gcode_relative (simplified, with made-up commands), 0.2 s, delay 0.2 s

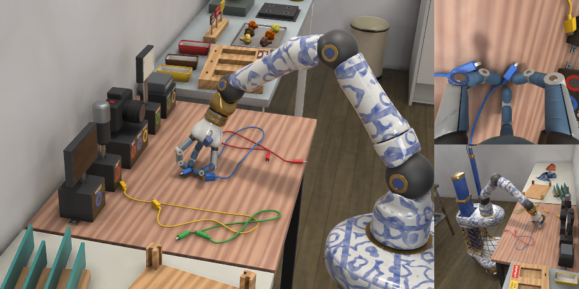R 621 -105 11, 36 31 -88, 90 -36 24, 22, tips 0 -19 133, 16 10 133, -16 10 132. Base. Camera 176 1529 989, 20 -86 -47, -97 -24 3

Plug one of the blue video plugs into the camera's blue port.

G91 G1 X-2.2 Y1.7 Z-2.9 A-0.1 B0.0 C5.0 S22.9
